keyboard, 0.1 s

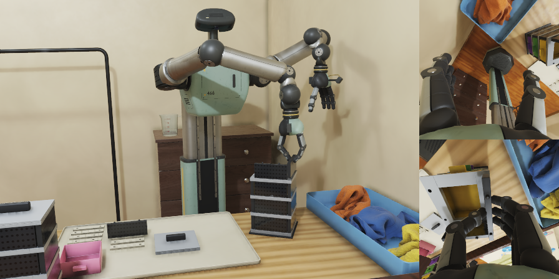R 301 321 1425, 4 100 -3, 94 -5 -34, 7, tips 0 -13 144, 23 11 147, 0 12 146, -23 11 147. L 477 162 1697, 0 100 0, -72 0 -69, 126, tips 0 76 145, 23 -74 147, 0 -74 147, -23 -74 147. Base. Camera 607, -1 17 99, 100 3 0

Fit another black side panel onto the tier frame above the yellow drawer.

R> f3 x7
